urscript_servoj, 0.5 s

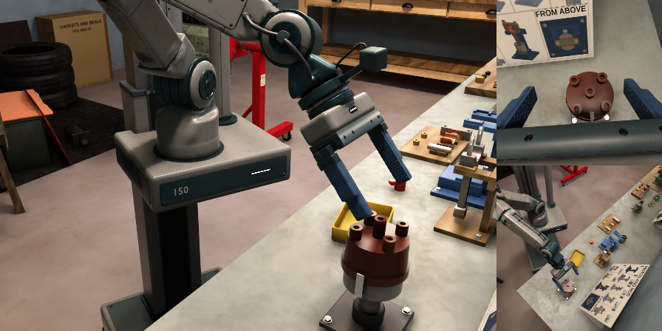R joints 57 43 77 107 -62 30 -156, 656 24 200, 59 25 -76, 39 -92 0, 110. Torso joints 471. Camera 1053 -388 490, -79 44 -42, 48 88 0
servoj([1.0029, 0.7549, 1.3464, 1.8713, -1.0755, 0.5290, -2.7299])
rq_move(0)
set_torso([0.471])

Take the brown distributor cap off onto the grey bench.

servoj([0.9797, 0.7892, 1.2893, 1.8700, -1.1130, 0.4867, -2.7205])
